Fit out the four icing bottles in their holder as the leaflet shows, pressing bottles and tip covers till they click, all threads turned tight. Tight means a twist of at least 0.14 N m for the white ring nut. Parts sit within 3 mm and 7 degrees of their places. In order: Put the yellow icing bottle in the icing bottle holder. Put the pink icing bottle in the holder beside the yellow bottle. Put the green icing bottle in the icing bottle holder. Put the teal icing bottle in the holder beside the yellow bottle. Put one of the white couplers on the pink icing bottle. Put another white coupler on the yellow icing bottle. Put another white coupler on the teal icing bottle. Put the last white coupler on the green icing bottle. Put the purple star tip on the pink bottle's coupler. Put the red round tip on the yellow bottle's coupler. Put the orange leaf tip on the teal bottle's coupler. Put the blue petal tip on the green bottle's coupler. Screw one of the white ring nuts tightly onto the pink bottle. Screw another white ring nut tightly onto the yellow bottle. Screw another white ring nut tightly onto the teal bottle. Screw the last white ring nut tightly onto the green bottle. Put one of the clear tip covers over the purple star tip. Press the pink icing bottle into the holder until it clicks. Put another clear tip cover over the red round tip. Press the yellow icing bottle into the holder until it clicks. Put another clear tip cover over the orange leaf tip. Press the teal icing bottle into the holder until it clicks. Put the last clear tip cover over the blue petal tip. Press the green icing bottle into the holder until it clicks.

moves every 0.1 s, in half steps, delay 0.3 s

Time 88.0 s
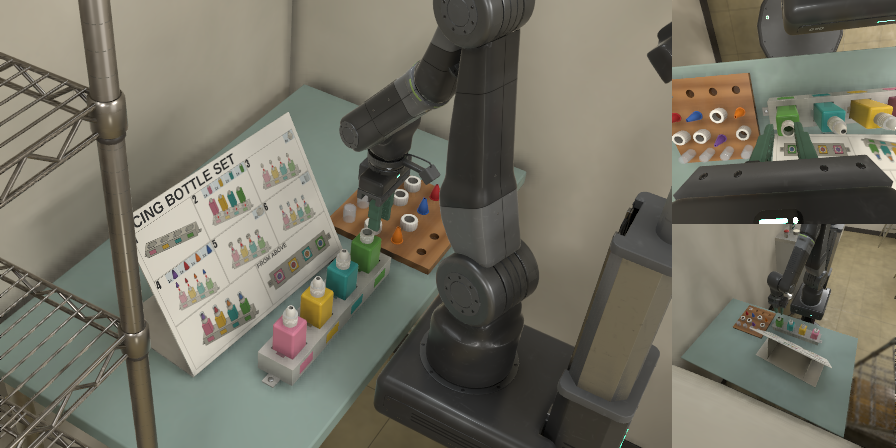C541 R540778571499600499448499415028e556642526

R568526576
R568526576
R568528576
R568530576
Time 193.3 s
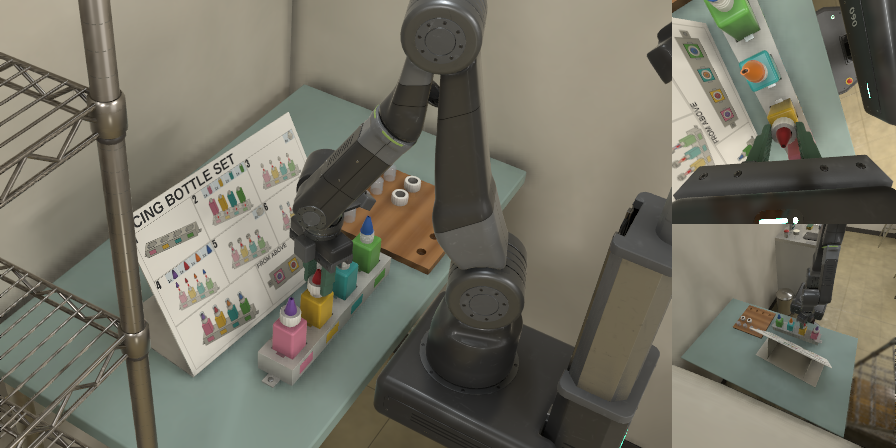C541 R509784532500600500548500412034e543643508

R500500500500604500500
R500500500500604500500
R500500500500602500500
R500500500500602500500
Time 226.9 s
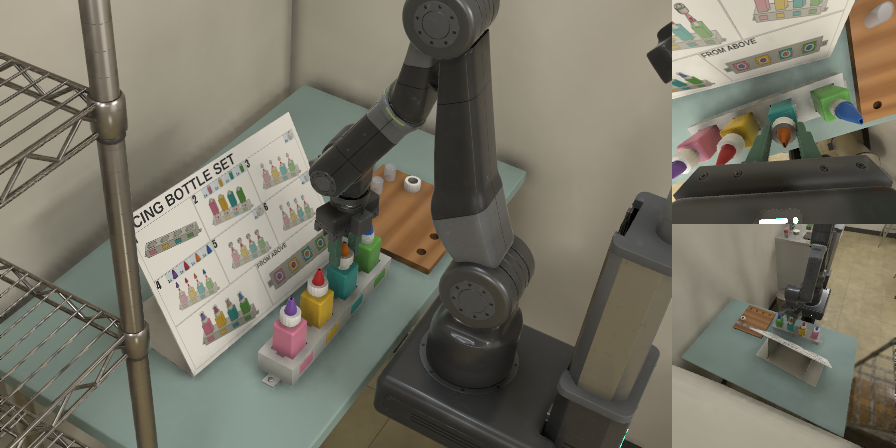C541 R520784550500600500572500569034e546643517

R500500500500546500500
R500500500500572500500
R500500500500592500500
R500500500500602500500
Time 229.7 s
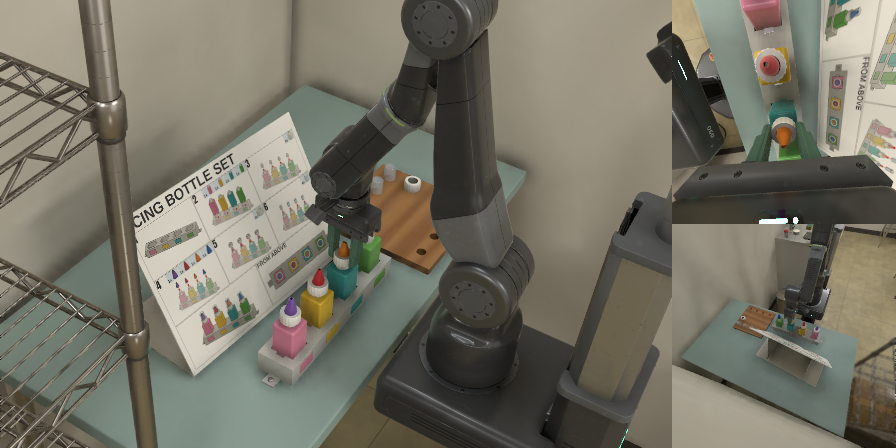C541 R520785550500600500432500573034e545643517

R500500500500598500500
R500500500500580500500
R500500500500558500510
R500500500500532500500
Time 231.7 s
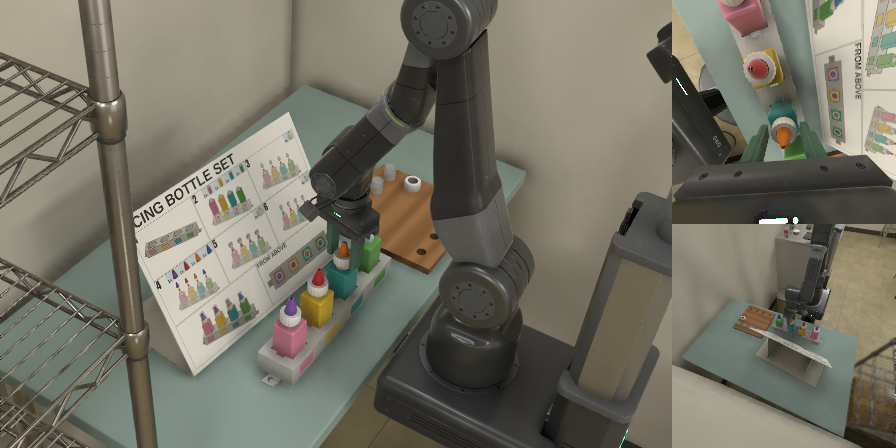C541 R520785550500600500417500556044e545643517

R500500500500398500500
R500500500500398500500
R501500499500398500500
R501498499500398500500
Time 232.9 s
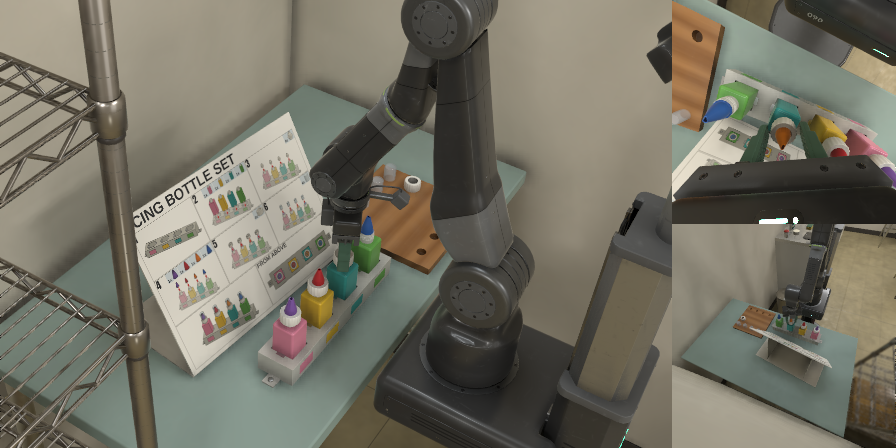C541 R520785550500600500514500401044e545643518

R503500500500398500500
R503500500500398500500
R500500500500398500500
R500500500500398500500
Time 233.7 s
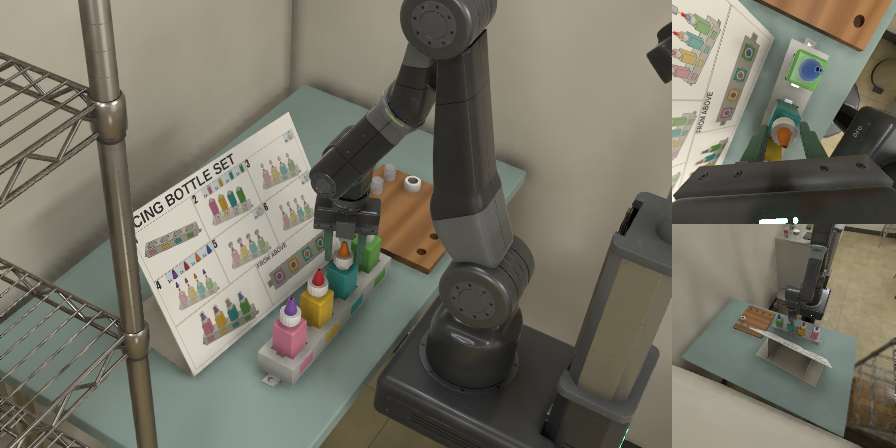C541 R520785550500600500599500510044e545643518

R500500500500442500460
R500500500499468501460
R501500499499488501460
hold
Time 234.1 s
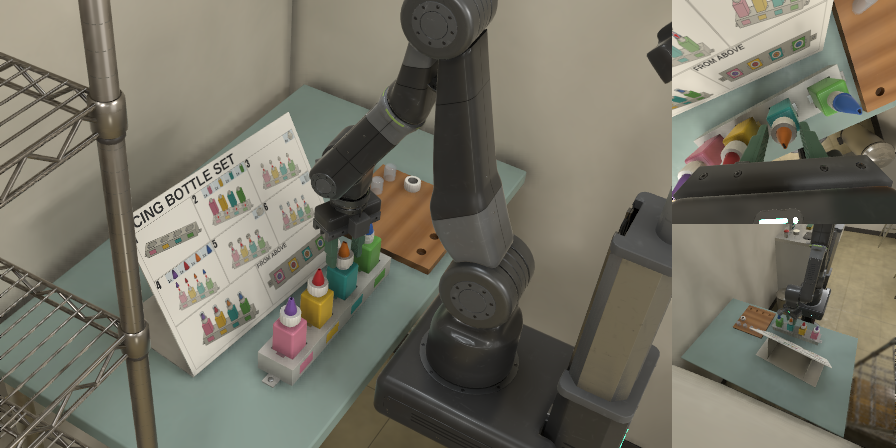C541 R520785550500600500576500565044e545643517

hold
R500498500501502499466
hold
hold
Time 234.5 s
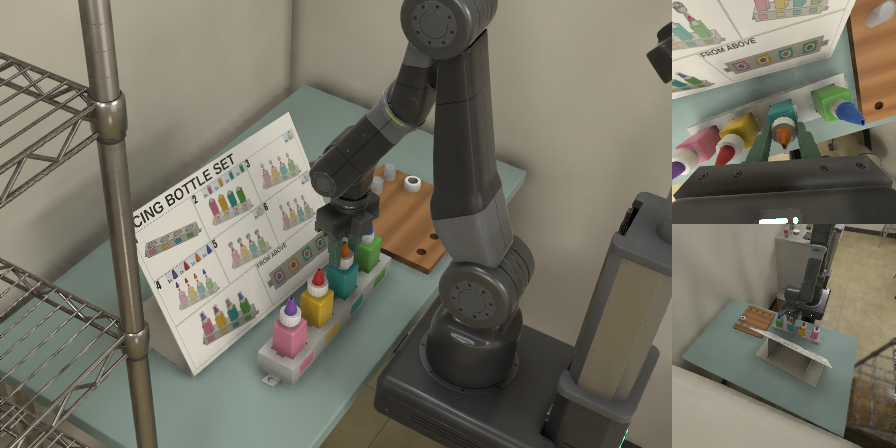C541 R520785550500600500572500569034e545643518

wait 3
R503498500
hold
hold
R501498499500500500500
hold
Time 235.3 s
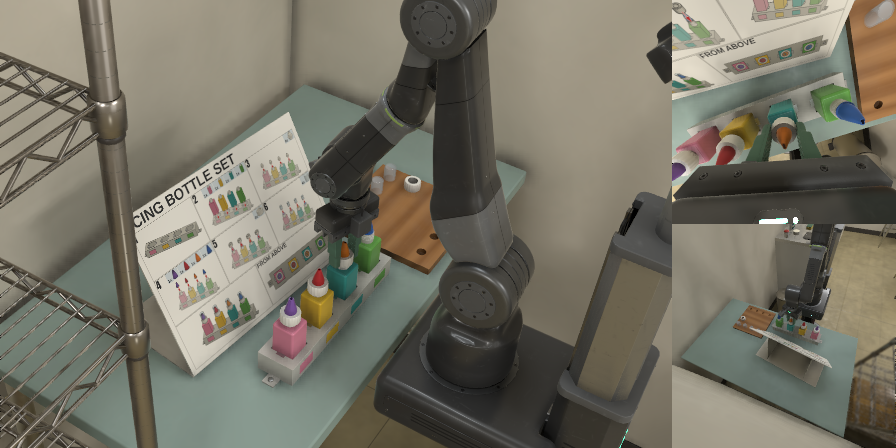C541 R520785550500600500573500569034e545643518

R500498500500504500500
R500498500500522500500
R501498499500544500500
R501498499500570500500
R501498499500590500500
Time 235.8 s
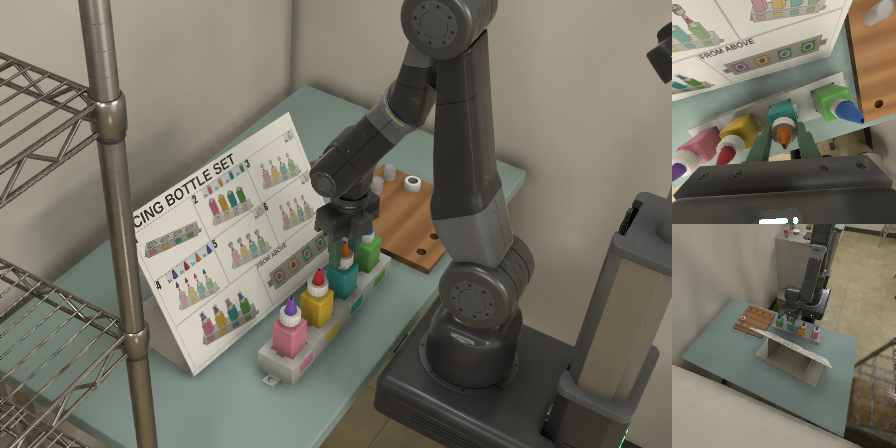C541 R520785550500600500577500563034e545643518

R501498501500600500500
R501498501500604500500
R501498499500604500500
R501500499501602499500
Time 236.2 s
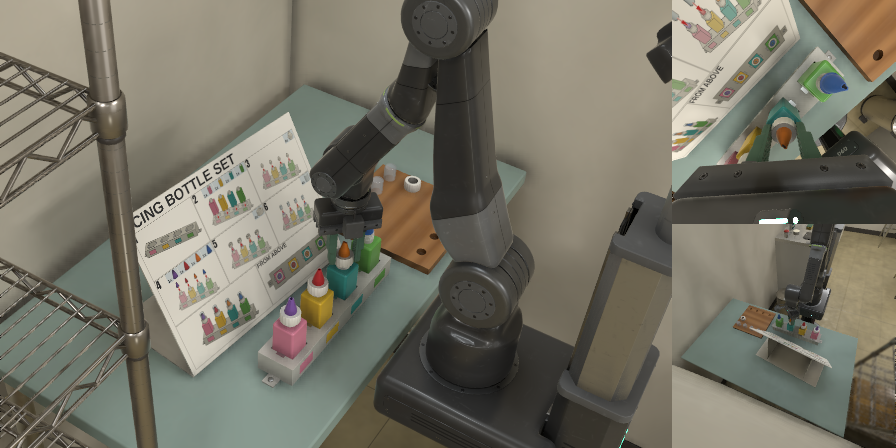C541 R520785550500600500600500507034e545643518

R500500500500602500500
R500500500500604500500
R500500500500604500500
R501500499500602500500
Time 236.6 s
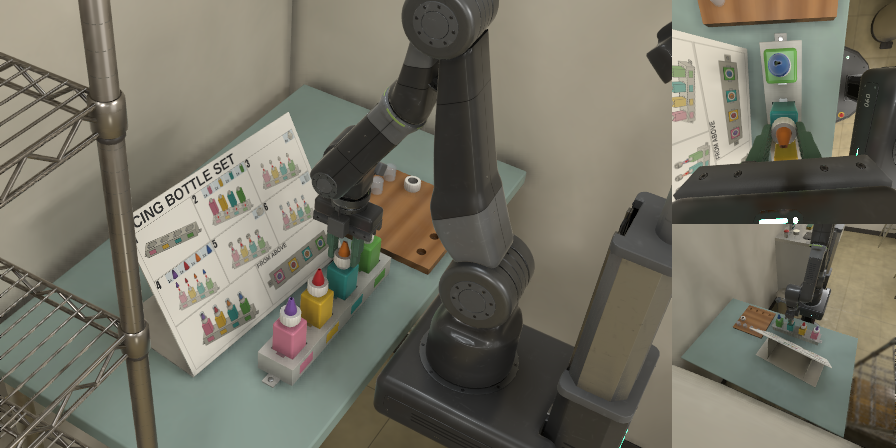C541 R520785550500600500576500435034e545643517

R501500499500602500500
R503500500500602500500
R501500501500604500500
R500500500500604500500
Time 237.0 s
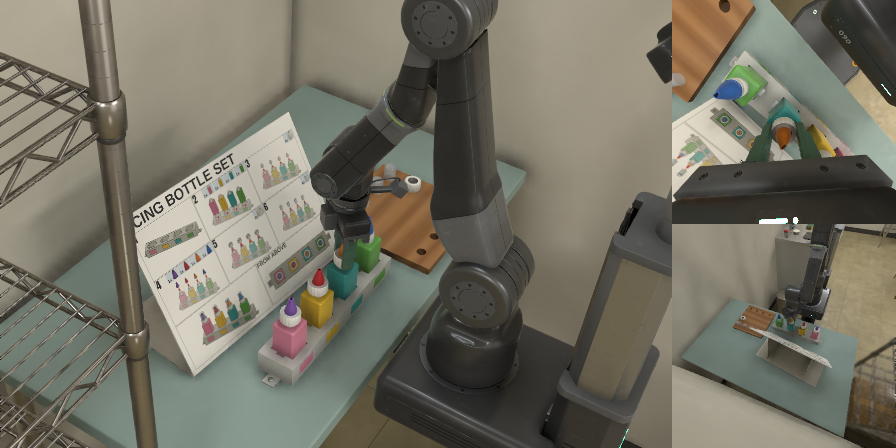C541 R520785550500600500510500401034e545643517

R501500499500602500500
R501500499500602500500
R501500499500604500500
R500500500500604500500
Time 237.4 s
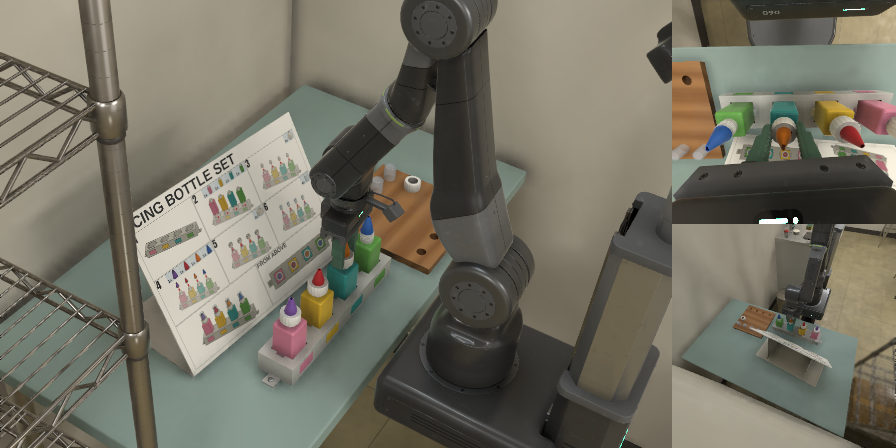C541 R520785550500600500438500421034e545643517

R501500499500602500500
R503500500500602500500
R503500500500602500500
R500500500500604500500
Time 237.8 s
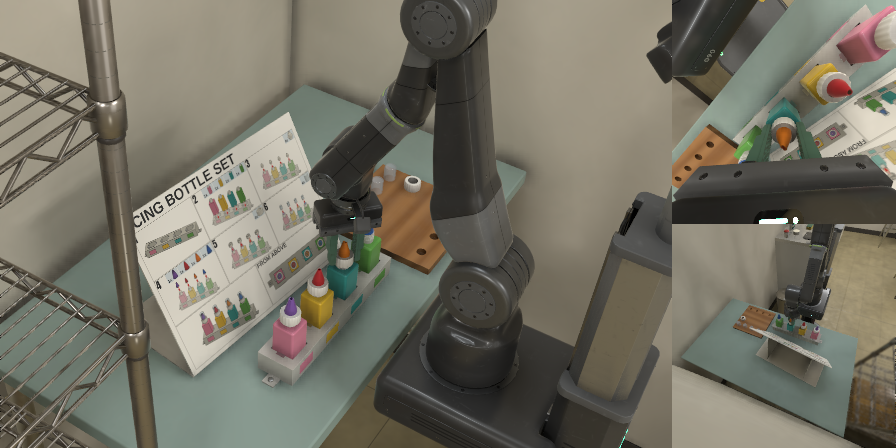C541 R520785550500600500401500487034e545643518

R500500500500604500500
R501500499500602500500
R501500499500602500500
R501500499500602500500
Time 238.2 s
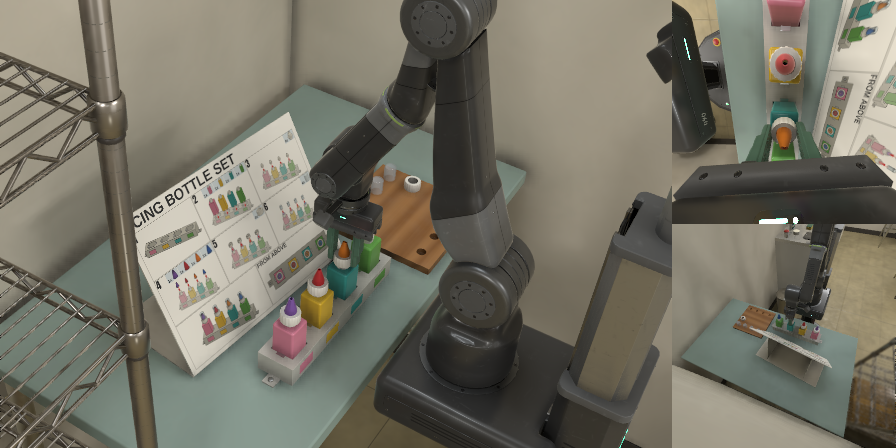C541 R520785550500600500420500560034e545643518

R501500499500604500500
R501500499500600500500
R500500500500582500500
R500500500500558500510
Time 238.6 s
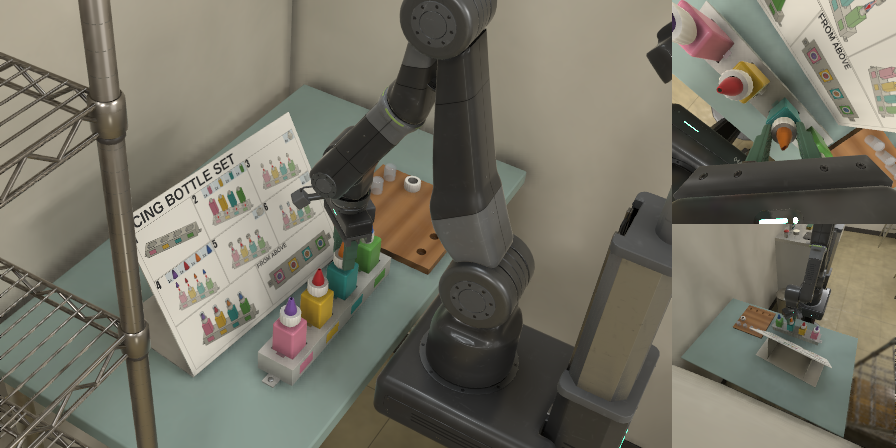C541 R520785550500600500483500599034e545643518

R500500500500532500500
hold
hold
R501500499500496500500
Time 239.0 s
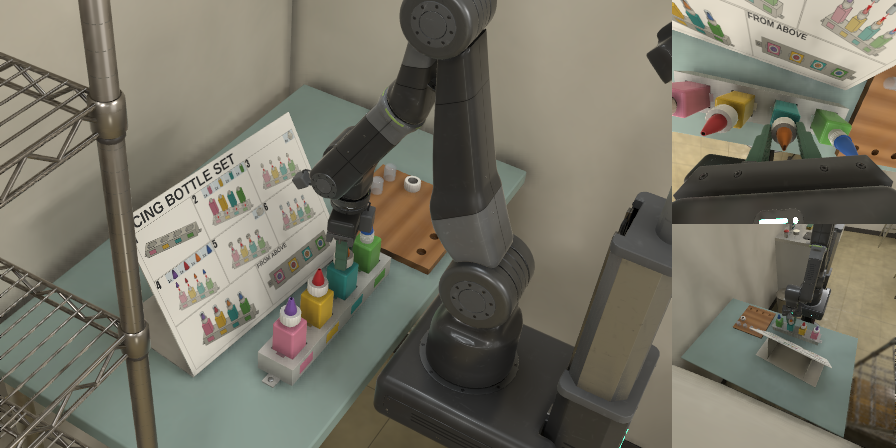C541 R520785550500600500529500596035e545643518

R501500499500478500500
R501498499500456500500
R500498500500432500500
R500500500500412500500
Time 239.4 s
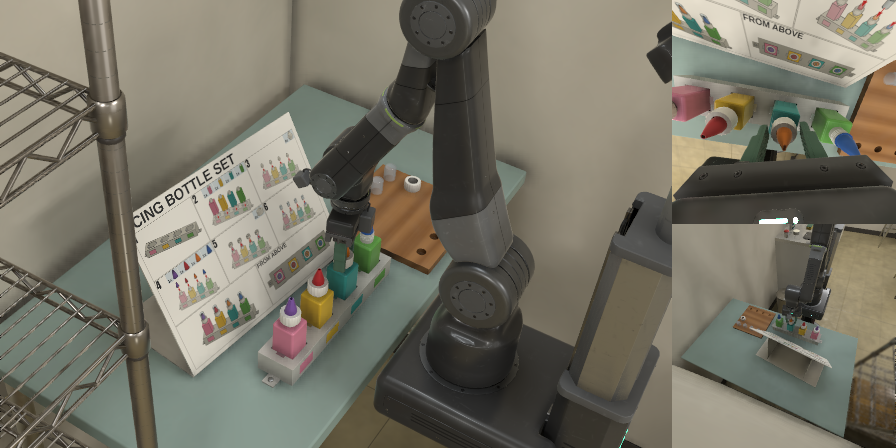C541 R520785550500600500523500597044e545643518

R501500501500402500500
R501500499500400500500
R501500499500400500500
R500500500500400500500
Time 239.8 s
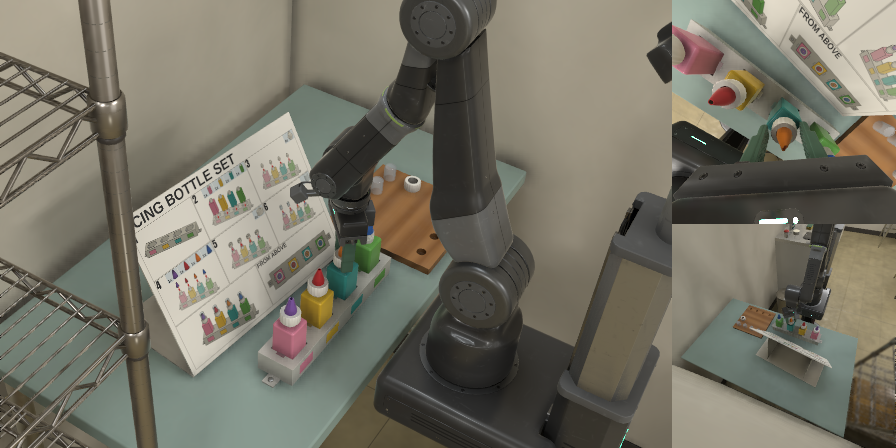C541 R520785550500600500463500593044e545643518

R500498500500400500500
R501498499500400500500
R501500499500400500500
R500500500500400500500
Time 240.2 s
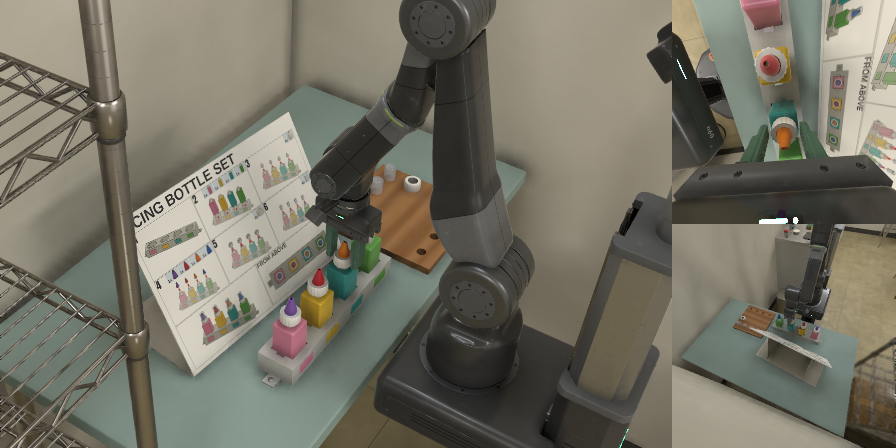C541 R520785550500600500410500543044e545643518

R500500500500400500500
R500500500500404500500
R501500499500420500500
R501498499500442500460
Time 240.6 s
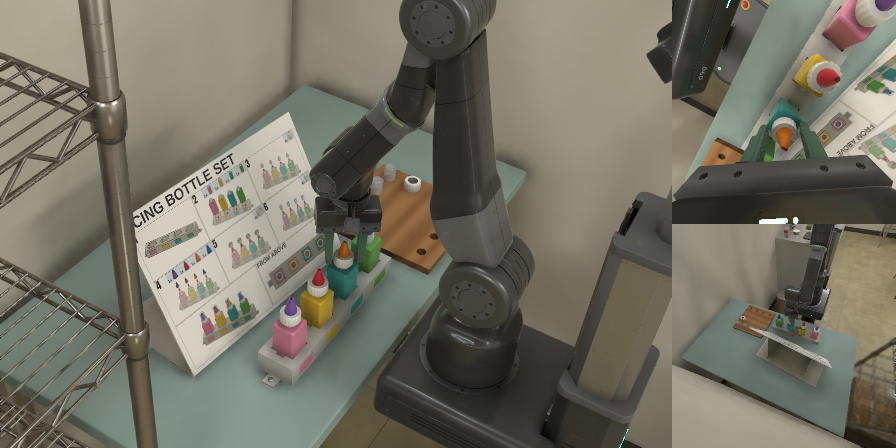C541 R520785550500600500405500470044e545643518

R501498499500470500460
R500500500500490500460
hold
R500500500500500500462
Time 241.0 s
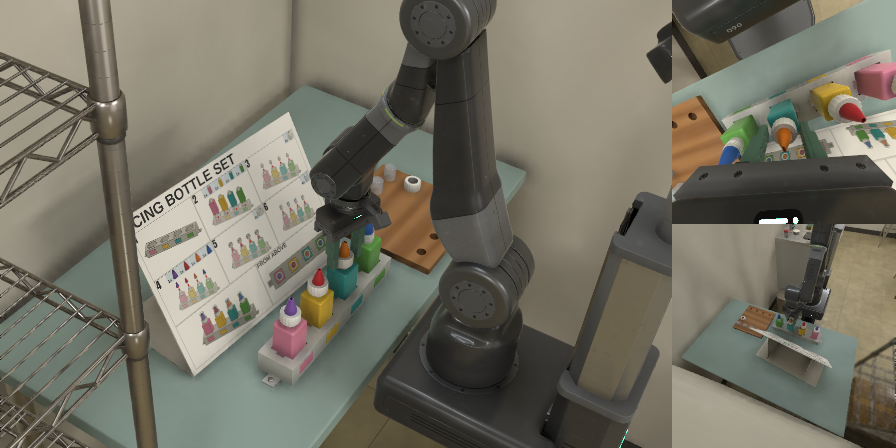C541 R521785550500600500427500432044e545643518

hold
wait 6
R501500499500518500500
R501498499500536500500
R500496500500554500500
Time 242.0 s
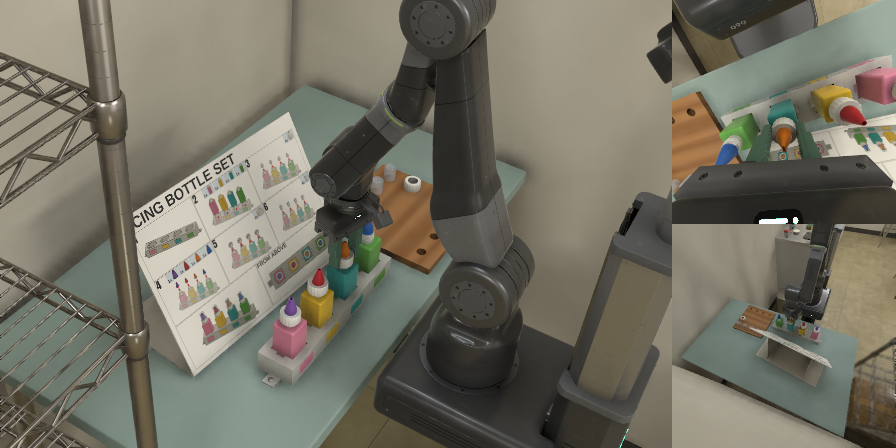C541 R520785550500600500427500431034e545643518

R500496500500570500500
R500496500500578500500
R501496499500578500500
R501498499500578500500
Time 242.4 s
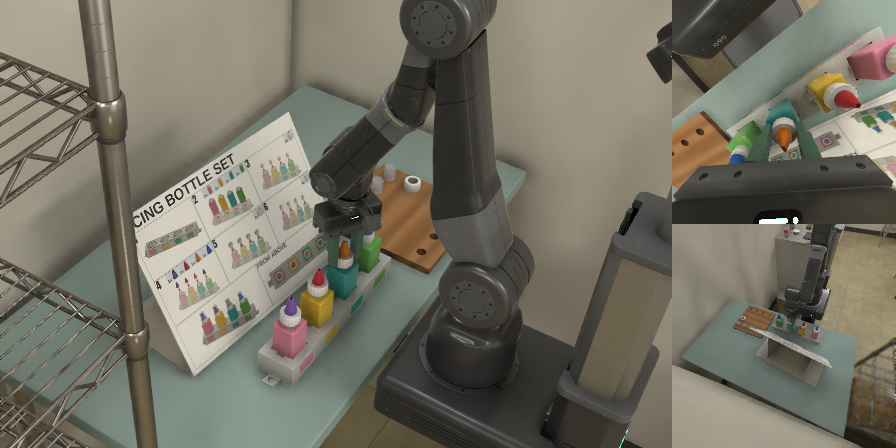C541 R520785550500600500407500464034e545643518

R501498499500578500500
R501498499500578500500
R501498499500578500500
R501498499500578500500
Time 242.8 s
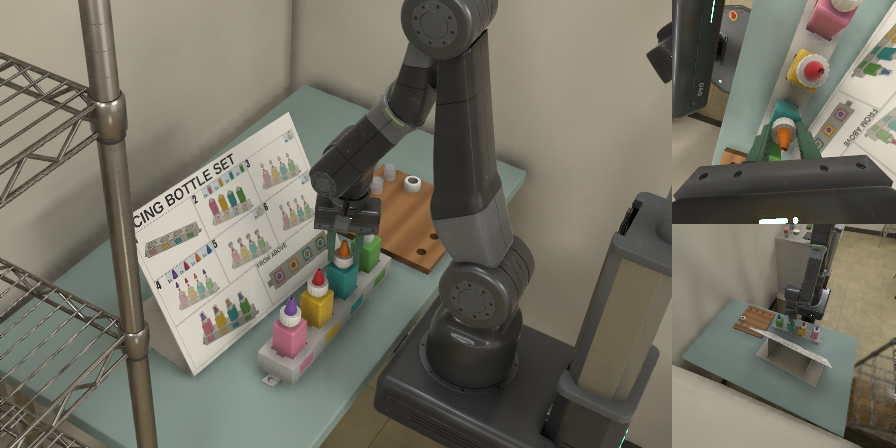C541 R520785550500600500402500521034e545643518

R501498499500580500500
R501498499500580500500
R503498500500578500500
R503498500500564500500
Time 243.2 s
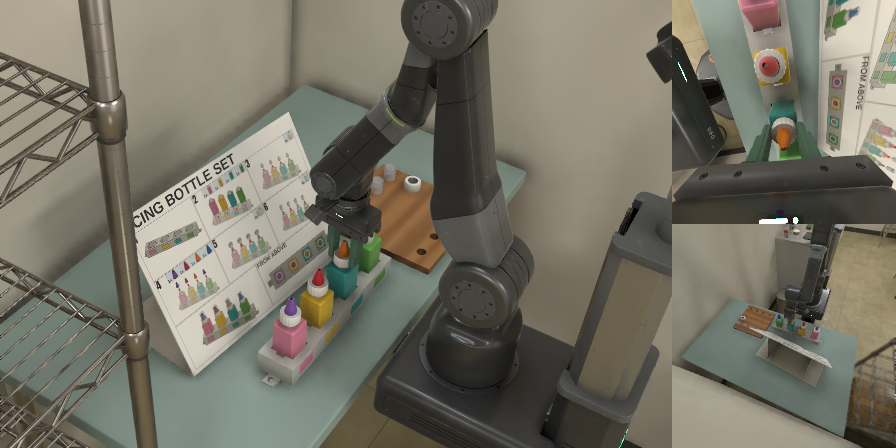C541 R520785550500600500430500571035e545643517

R501498499500546500500
R499498499500526500500
hold
hold
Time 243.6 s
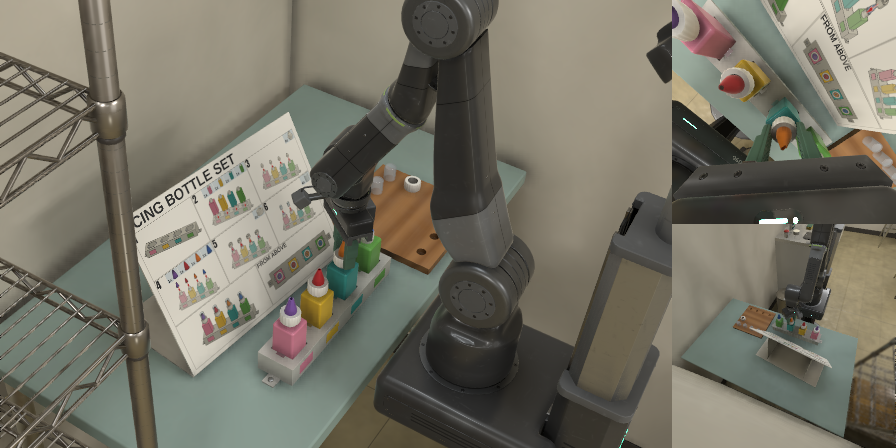C541 R521785550500600500468500595034e545643517

R501498499500504500513
hold
hold
hold
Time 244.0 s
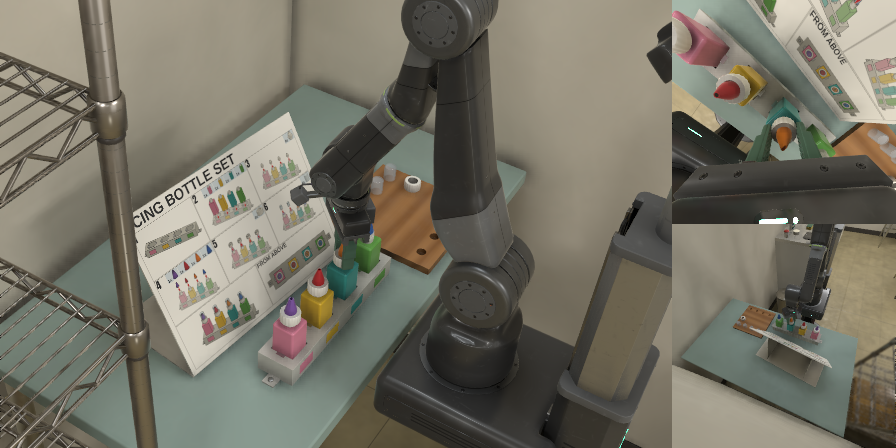C541 R520785550500600500472500596034e545643517

R500500500
hold
hold
hold
R501486499
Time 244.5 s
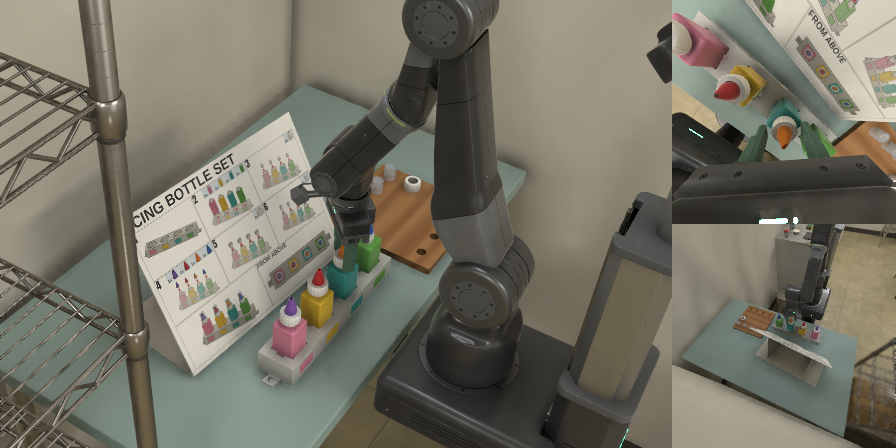C541 R520784550500600500473500596047e545643517

R501468499
R500450500
R501440504500496500500
R511444522500482500500
R521456545500464500500
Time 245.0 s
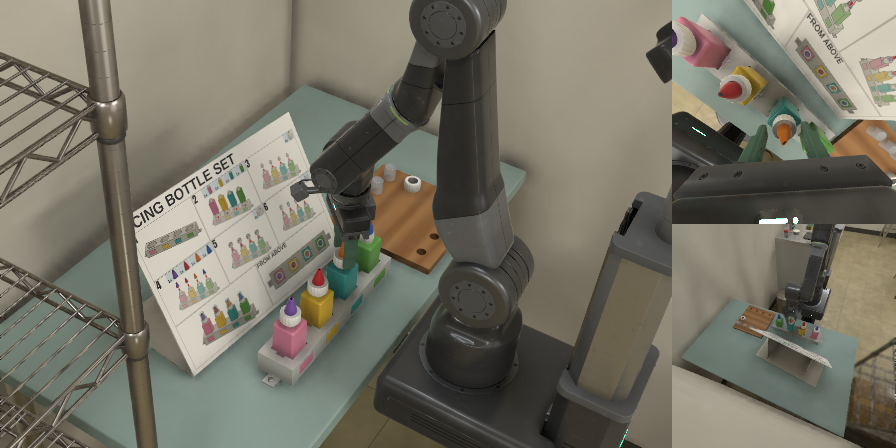C541 R521780549500600500473500596047e552641513

R531476571500442500500
R539496589500426500500
R545510596501418499500
R545516596501416499500
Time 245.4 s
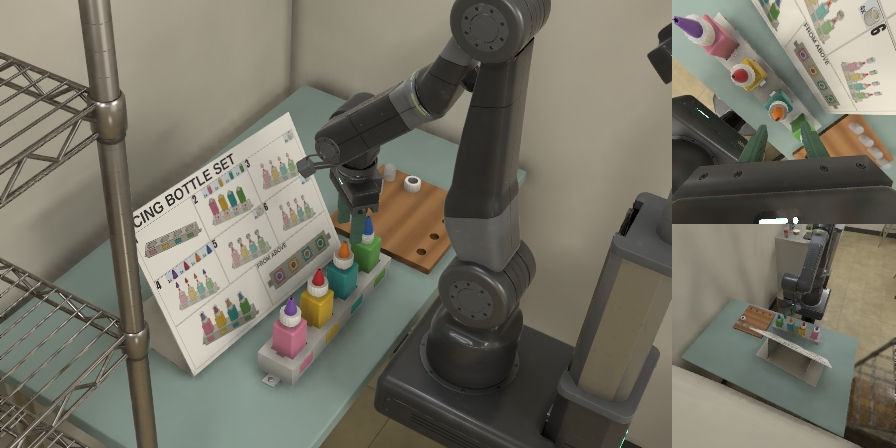C541 R524769556499600500455500589047e561639512

R545522596501416499500
R544526595501416499500
R544530595501416499500
R543530593501416499500
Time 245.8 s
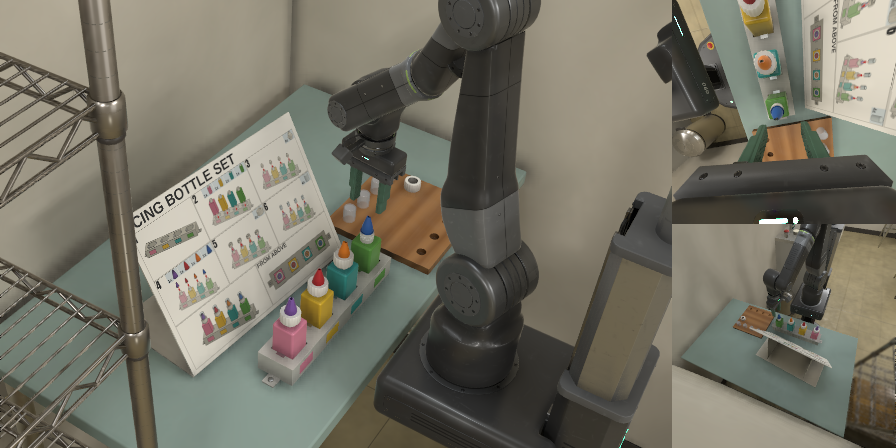C541 R533771577499600499412500548047e556642525

R543534593501416499500
R543536590501416499500
R543538590501416499500
R542540589503416500500
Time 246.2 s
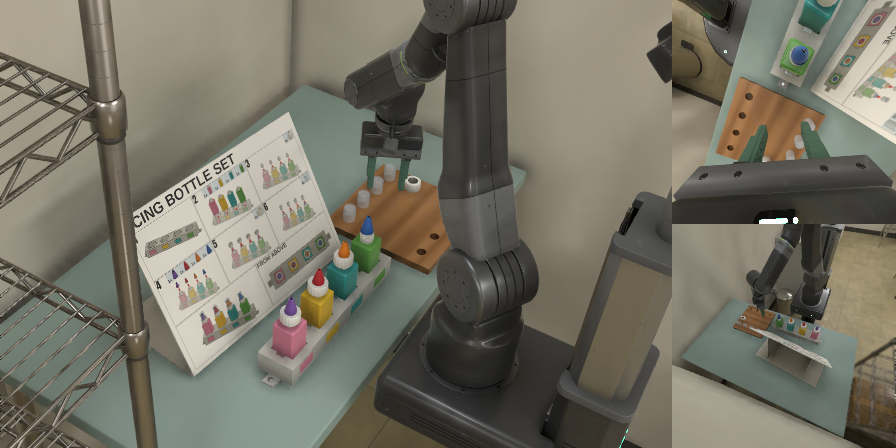C541 R542777597499600499401499488047e553648542

R542544589503416500500
R539546586501418499500
R535546576501434499500
R529544563503452500500
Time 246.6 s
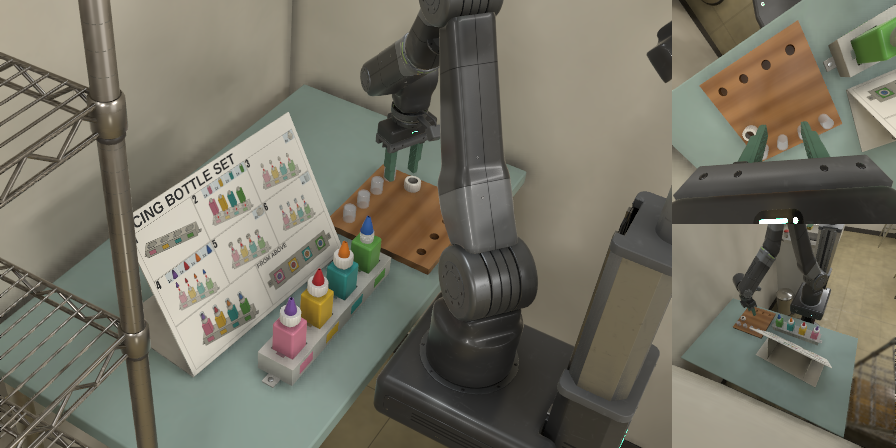C541 R551786617499600499427499432047e554657560

R520534544503474500500
R511524525
R505510509
R501502501
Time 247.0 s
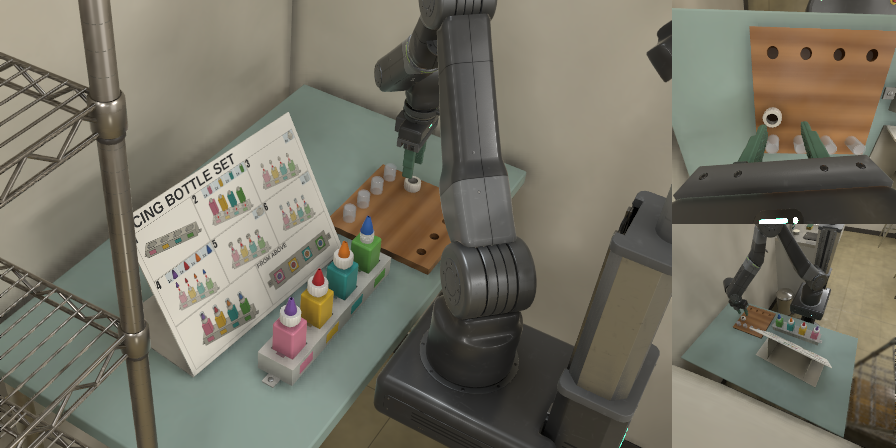C541 R558795632500600499463499407047e556667573

hold
hold
hold
hold
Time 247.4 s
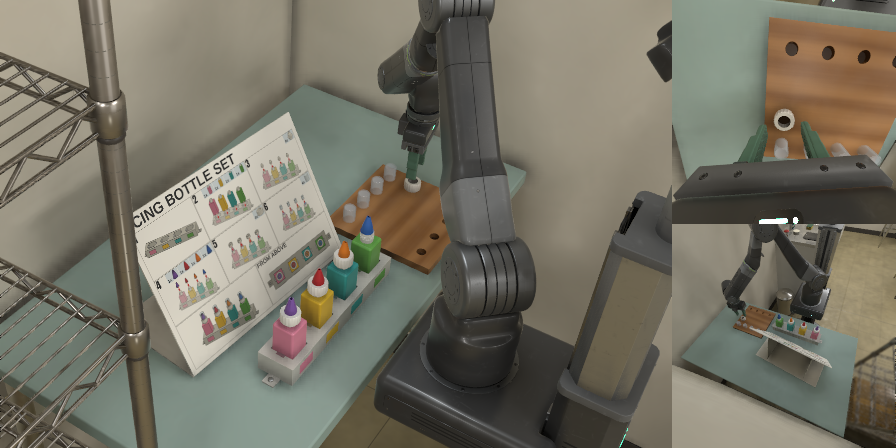C541 R559798635500600500464500407047e556668575

hold
R500498494
hold
R500498497
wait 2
R500512497
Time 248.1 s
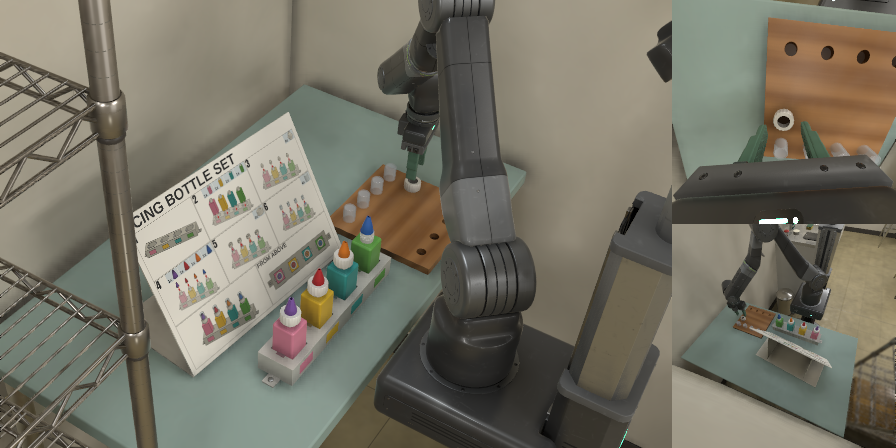C541 R559798635500600500464500407047e556668575

R500528497
R499536499
R499538499
R500530497
R501522499
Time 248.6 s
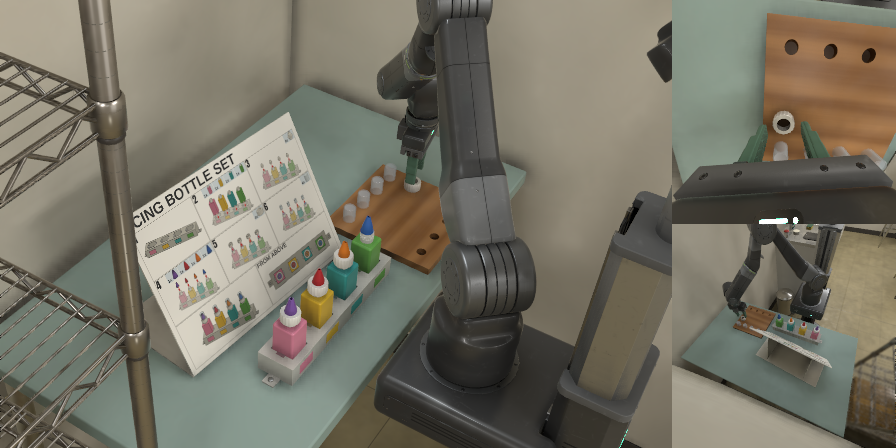C541 R559803635500600500464500407047e555671578

R501510499
hold
hold
R500498497500500500460
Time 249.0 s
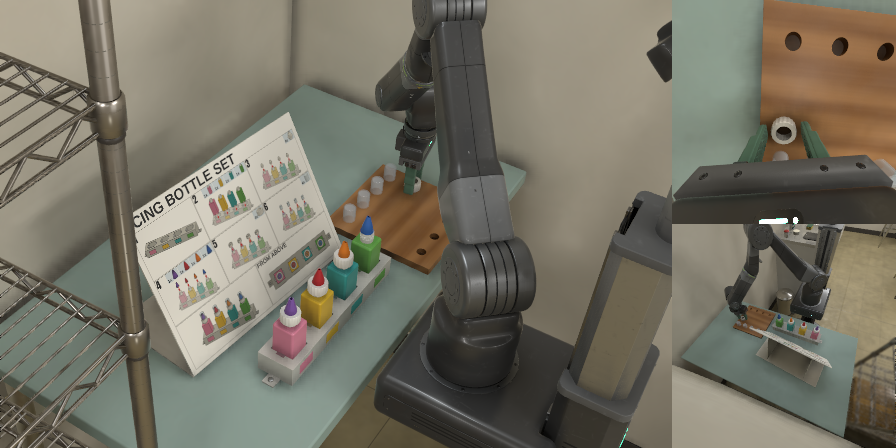C541 R559808635500600500464500407047e555674581

R500498497500500500460
R500498497500500500460
R500498497500500500466
hold
hold
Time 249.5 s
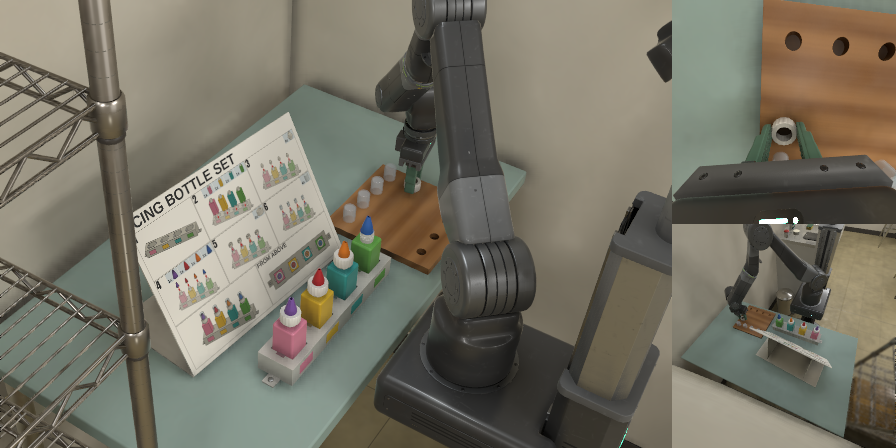C541 R559808634500600500464500407034e555674581

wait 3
R500484497
R499466493500496500500
R492446475500480500500
R484434458500458500500
R478432442500434500500
R473438430500416500500
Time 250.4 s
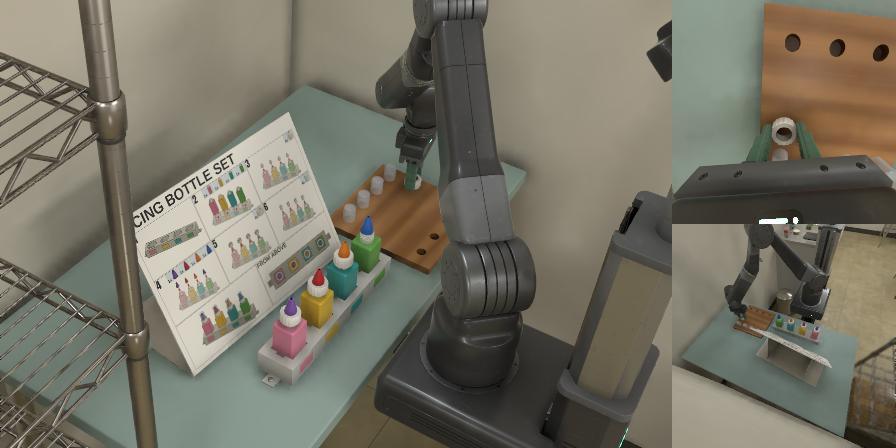C541 R559803634500600500467500406034e555669576

R470444425500406500500
R468448422500404500500
R466452420500404500500
R468456419500406500500
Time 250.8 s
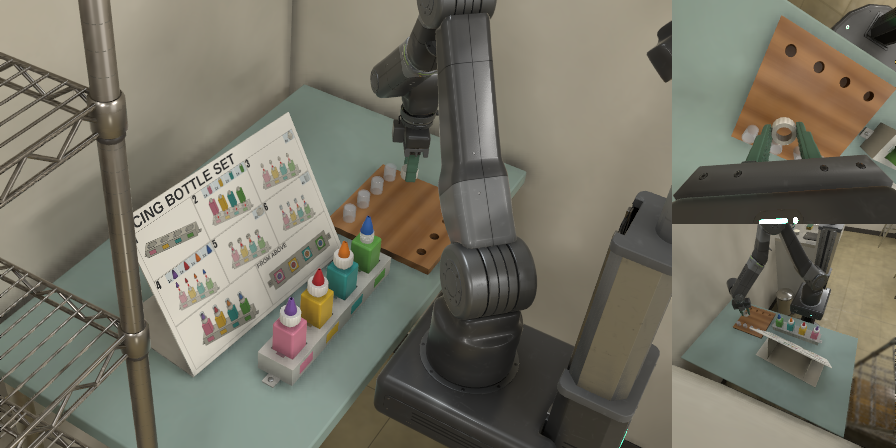C541 R553790621500600500519500402034e554657561

R468460416497406500500
R467462414497404500500
R464464414500404500500
R465468413500406500500
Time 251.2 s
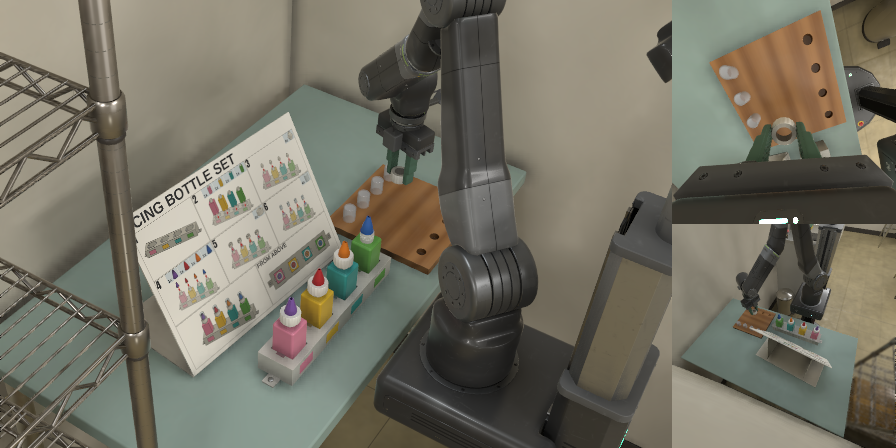C541 R546780604500600501579500438034e554648544

R465472413499406501500
R465478416499408501500
R469488423499424501500
R473496433499446501500
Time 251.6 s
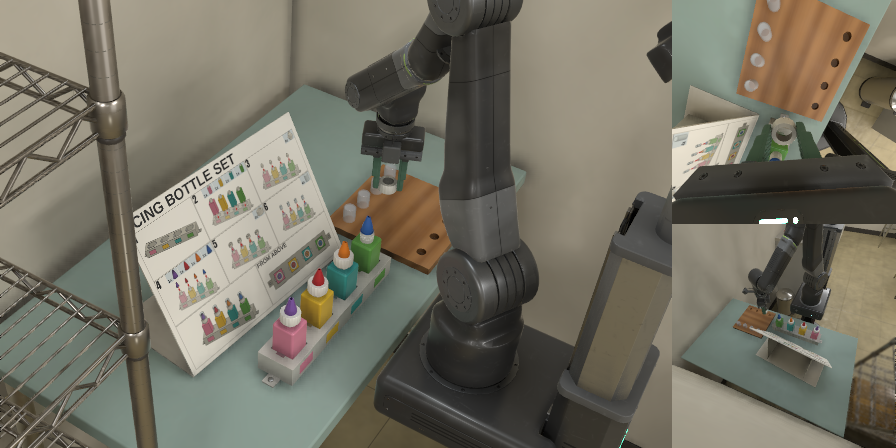C541 R539773585501600501600499505034e556642526

R480504454499472501500
R488506471
R494504487
R499502496500500500500
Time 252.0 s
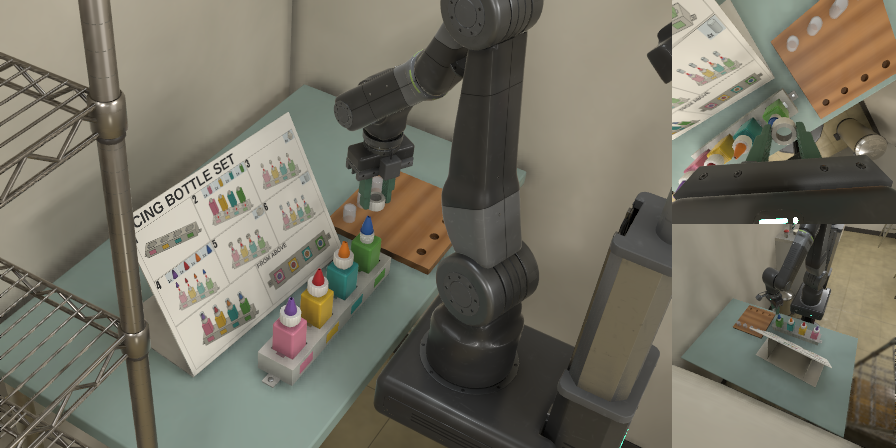C541 R533771570500600500585500553034e559640517

hold
hold
hold
hold
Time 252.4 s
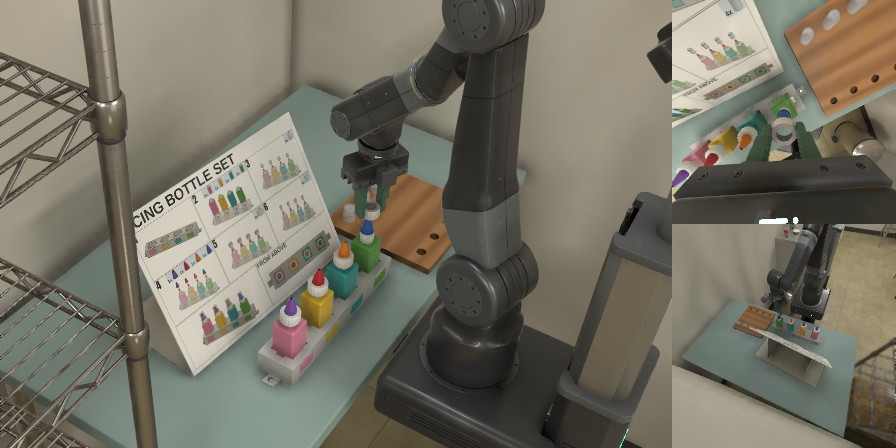C541 R532771567500600500584500554034e559640517

R500500500
hold
R500500500
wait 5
R500510500
R499520501
R499530501
R500536500
